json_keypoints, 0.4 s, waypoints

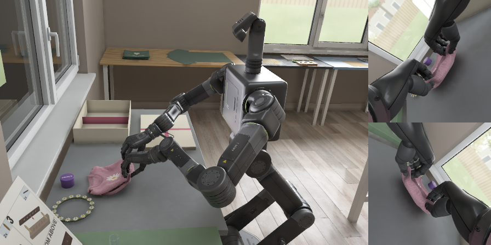R 494 -40 81, 37 0 -93, 82 47 33, 1, tips 17 44 122, 21 61 126, 4 59 125, -13 55 122, -28 56 109. L 490 72 82, 37 0 -93, -82 47 -33, 3, tips 16 -42 122, 20 -60 125, 4 -59 125, -13 -55 122, -28 -56 109. Base. Camera 475 1173 812, -16 -90 -41, -99 15 5
{"right": {"points": [449.6, -40.2, 192.7, 485.7, -44.8, 77.8, 503.1, -34.9, 84.9], "thumb": [16.9, 44.0, 121.9], "index": [20.7, 61.0, 125.7], "middle": [4.0, 59.4, 124.7], "ring": [-12.8, 55.1, 122.0], "little": [-27.7, 56.4, 109.3]}, "left": {"points": [445.8, 72.1, 193.2, 481.0, 77.7, 78.0, 499.7, 66.9, 85.5], "thumb": [16.0, -41.7, 121.8], "index": [20.2, -60.1, 125.3], "middle": [4.3, -59.1, 125.0], "ring": [-12.9, -55.2, 122.0], "little": [-28.0, -55.5, 109.4]}, "base": [0.0, 0.0, 0.000]}

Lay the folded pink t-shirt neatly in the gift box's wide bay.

{"right": {"points": [472.7, -40.9, 245.6, 509.2, -45.1, 131.0, 525.6, -35.7, 137.6], "thumb": [18.7, 64.8, 111.7], "index": [19.9, 43.0, 118.7], "middle": [4.8, 52.4, 121.7], "ring": [-12.4, 54.4, 122.0], "little": [-27.7, 56.3, 109.3]}, "left": {"points": [470.3, 72.7, 245.4, 506.7, 77.5, 130.7, 523.1, 68.1, 137.3], "thumb": [18.0, -63.0, 111.6], "index": [19.8, -43.5, 119.0], "middle": [4.1, -52.2, 121.7], "ring": [-12.6, -54.1, 121.9]}, "base": [0.2, 0.0, 0.000]}
